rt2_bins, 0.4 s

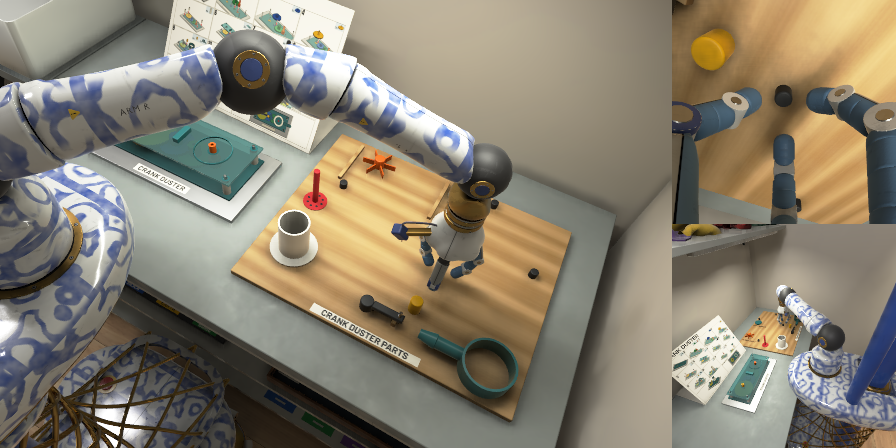R 422 -511 54, 0 0 -100, 100 2 0, 39, tips 0 -27 147, 24 14 147, -24 14 146. Base. Camera -101 -532 785, 56 24 -79, 48 -87 7

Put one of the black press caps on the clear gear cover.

0 128 128 111 128 128 128 216 128 133 128 125 126 128 131 126 128 128 128 128
